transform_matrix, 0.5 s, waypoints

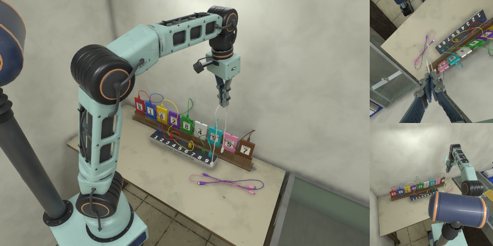R 505 -59 450, 21 -5 -98, 19 98 -1, 2. Base. Camera -70 -405 865, 57 53 -62, 70 -71 3
matrix: -0.958 0.194 0.211 0.505 0.187 0.981 -0.053 -0.059 -0.218 -0.011 -0.976 0.450; gripper: 0.002
base: 0.000 0.000 0.000

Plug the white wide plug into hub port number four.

gripper: 0.000
